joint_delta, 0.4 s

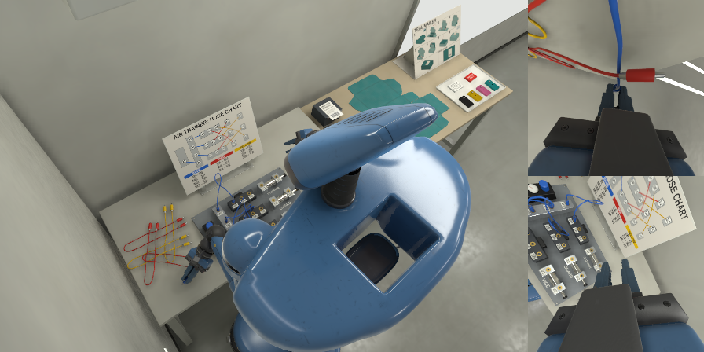R joints 31 -3 142 37 -109 -82, 434 -280 342, 60 30 -74, 79 -37 50, 22. L joints -13 -7 89 -48 -101 -66, 347 322 68, -11 78 -62, -98 -18 -5, 11. Torso joints 789. Base. Camera -169 431 1586, 38 -37 -85, -65 -76 4

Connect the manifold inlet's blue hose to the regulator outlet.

L606372766619525445489 B500500500
